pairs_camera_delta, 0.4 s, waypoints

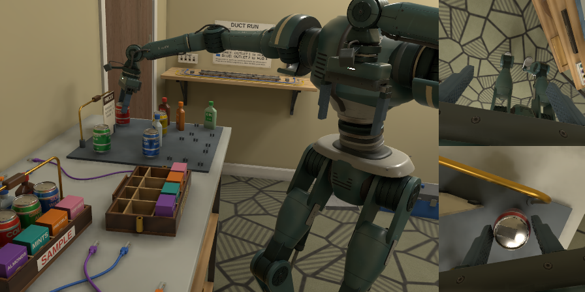R -367 -147 1474, -30 93 24, -43 -35 83, 58. L 260 -51 788, -6 93 35, -66 -30 68, 110. Base. Camera 1304, 6 -93 -35

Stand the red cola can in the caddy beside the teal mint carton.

R: position x=+0 y=-1 z=+0 rotation rx=-0.8 ry=-0.6 rz=+0.1 grip=-11 | base forward=+0 left=+0 turn_left=+0.0
